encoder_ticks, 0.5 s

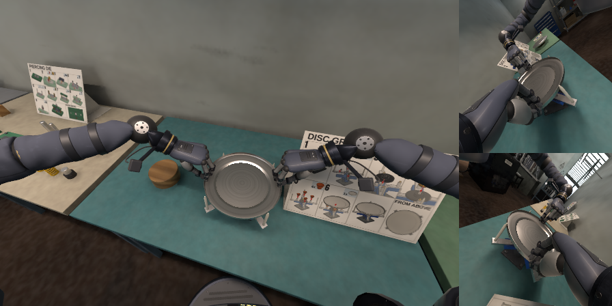R joints 69 76 -75 123 119 -49 -50, 401 -182 165, 5 23 -97, 14 96 24, 0, tips 15 41 124, 24 54 125, 6 54 125, -10 43 56, -22 41 51. L joints 89 49 -97 109 128 -47 -58, 437 60 165, -2 -24 -97, 15 96 -24, 0, tips 15 -40 124, 24 -52 126, 6 -53 125, -10 -43 56, -22 -42 51. Torso joints 722. Base. Head -3 46. Camera 131 -4 584, 69 -4 -72, -5 -100 0
2833,2916,1196,3450,3397,1494,1478,0,15,41,124,24,54,125,6,54,125,-10,43,56,-22,41,51,3065,2606,947,3288,3504,1512,1390,0,15,-40,124,24,-52,126,6,-53,125,-10,-43,56,-22,-42,51,722,0,0,2048,2014,2571

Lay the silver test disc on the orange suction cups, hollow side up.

2834,2917,1186,3450,3396,1501,1472,0,16,53,121,23,50,124,6,48,122,-10,43,56,-22,42,51,3060,2606,946,3287,3501,1514,1386,0,16,-53,120,21,-43,122,6,-52,125,-11,-44,55,-22,-42,51,721,0,0,2048,2015,2571
